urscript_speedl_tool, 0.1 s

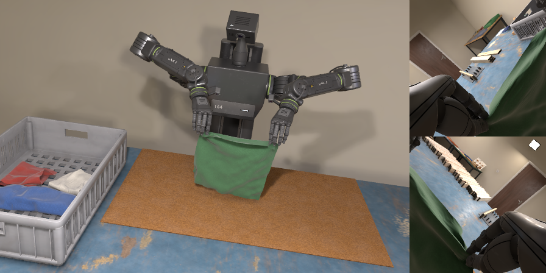R 59 565 1279, 6 97 -25, 22 -26 -94, 0, tips 12 33 105, 19 42 106, 2 40 106, -11 38 102, -23 39 92. L 285 565 1253, -11 97 -23, 43 26 86, 0, tips 11 -33 104, 17 -43 106, 3 -43 106, -11 -38 103, -23 -40 92. Base. Camera 807, 4 41 91, 99 -10 0

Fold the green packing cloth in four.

speedl(in_tool([0.028, -0.103, 0.047, 0.16, 0.00, -0.01]), a=5) # right
rq_move(255) # right
set_thumb([0.000, 0.000, 0.000]) # right
set_index([0.000, 0.000, 0.000]) # right
set_middle([0.000, 0.000, 0.000]) # right
set_ring([0.000, 0.000, 0.000]) # right
set_little([0.000, 0.000, 0.000]) # right
speedl(in_tool([0.036, 0.098, 0.046, -0.11, 0.00, 0.01]), a=5) # left
rq_move(255) # left
set_thumb([0.000, 0.000, 0.000]) # left
set_index([0.000, 0.000, 0.000]) # left
set_middle([0.000, 0.000, 0.000]) # left
set_ring([0.000, 0.000, 0.000]) # left
set_little([0.000, 0.000, 0.000]) # left
set_base([0.000, 0.000, 0.00])
